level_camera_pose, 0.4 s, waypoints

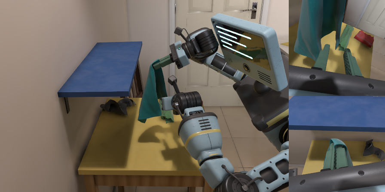R 31 373 1038, -90 43 5, -5 -22 97, 2. L 77 512 994, -22 42 88, 97 1 24, 32. Base. Camera 715, -2 44 90, 100 5 0
R508593509410543505495478597002 L519628498478542588597501524032 B500500500

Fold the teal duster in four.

R508593509410543505495478597003 L517631506479538590598501522032
